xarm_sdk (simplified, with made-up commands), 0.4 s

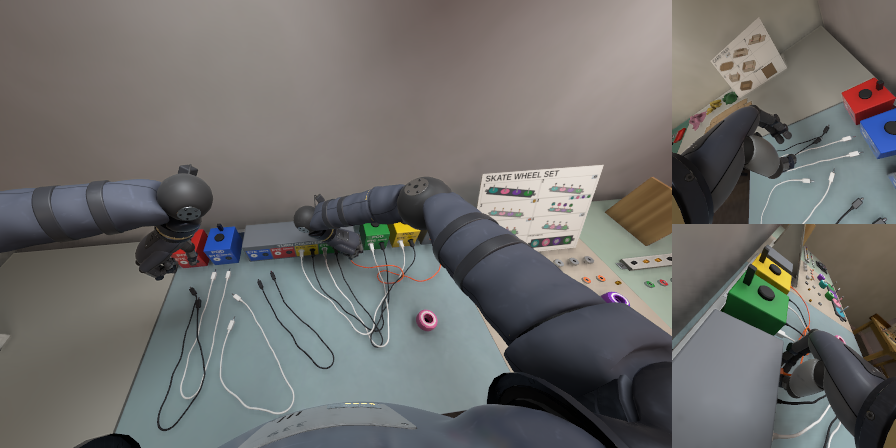R 530 -103 45, 4 -9 -100, -20 -98 8, 5, tips 11 36 124, 23 56 126, 6 57 125, -10 42 56, -22 42 51. L 419 300 245, 5 1 -100, 17 -99 0, 24, tips 15 -27 124, 23 -66 125, 6 -67 125, -10 -40 66, -21 -39 60. Base. Head -7 50. Camera 125 -9 681, 64 -8 -76, -12 -99 0
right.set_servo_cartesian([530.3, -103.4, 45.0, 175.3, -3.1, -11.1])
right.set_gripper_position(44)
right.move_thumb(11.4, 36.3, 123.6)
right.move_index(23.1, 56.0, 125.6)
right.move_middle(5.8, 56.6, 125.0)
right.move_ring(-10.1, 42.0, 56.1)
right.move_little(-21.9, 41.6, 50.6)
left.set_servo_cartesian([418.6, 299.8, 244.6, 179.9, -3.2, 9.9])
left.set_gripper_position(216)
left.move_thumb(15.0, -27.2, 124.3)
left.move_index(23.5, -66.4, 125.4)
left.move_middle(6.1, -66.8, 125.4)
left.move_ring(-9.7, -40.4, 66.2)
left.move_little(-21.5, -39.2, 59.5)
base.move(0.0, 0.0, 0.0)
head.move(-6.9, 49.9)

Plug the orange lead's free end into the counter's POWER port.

right.set_servo_cartesian([527.8, -103.1, 45.7, 175.4, -3.4, -11.1])
right.set_gripper_position(0)
right.move_thumb(16.5, 53.4, 117.6)
right.move_index(21.4, 45.7, 121.7)
right.move_middle(5.5, 48.8, 121.4)
right.move_ring(-10.6, 41.5, 56.7)
right.move_little(-21.5, 41.6, 50.5)
left.set_servo_cartesian([419.7, 299.8, 244.0, 179.9, -3.1, 9.9])
left.set_gripper_position(217)
left.move_thumb(15.1, -27.0, 124.4)
left.move_index(23.9, -66.5, 125.4)
left.move_middle(6.3, -66.6, 125.4)
left.move_ring(-10.2, -40.4, 66.2)
left.move_little(-21.1, -38.5, 59.6)
